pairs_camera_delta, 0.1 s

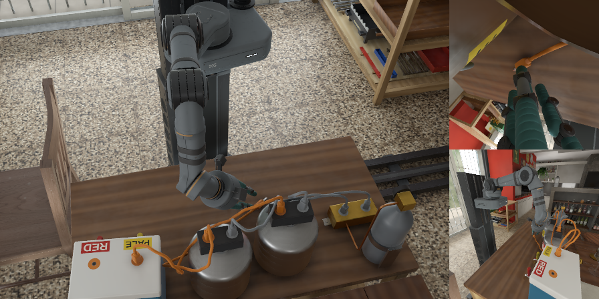R 70 150 1410, 49 23 84, -60 78 14, 31. Base. Camera 1265, 1 -63 -77

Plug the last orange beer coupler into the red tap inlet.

position x=+16 y=+3 z=+23 rotation rx=-0.2 ry=+0.4 rz=-0.3 grip=+7 | base forward=+0 left=+0 turn_left=+0.0
